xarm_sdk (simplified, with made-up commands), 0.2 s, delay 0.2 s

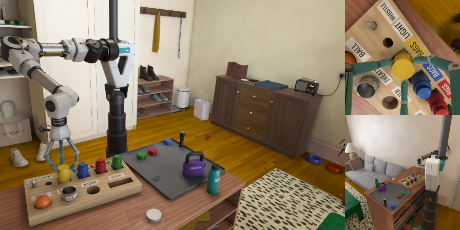R 339 -588 110, 0 1 -100, -3 100 1, 56, tips 0 -33 199, 33 14 199, -27 21 198. Base. Camera 1262 -1061 738, -56 75 -35, 78 62 8
arm.set_servo_cartesian([339.3, -587.8, 109.9, 179.7, 0.2, -178.2])
arm.set_gripper_position(270)
arm.move_thumb(0.0, -33.3, 198.7)
arm.move_index(32.7, 14.0, 198.7)
arm.move_middle(-26.7, 20.5, 198.5)
base.move(0.0, 0.0, 0.0)

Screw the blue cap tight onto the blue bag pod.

arm.set_servo_cartesian([342.9, -534.2, 156.9, 179.7, 0.2, -172.0])
arm.set_gripper_position(313)
arm.move_thumb(0.0, -38.3, 199.8)
arm.move_index(33.7, 19.0, 199.7)
arm.move_middle(-33.7, 19.8, 199.5)
base.move(0.0, -0.1, 0.0)
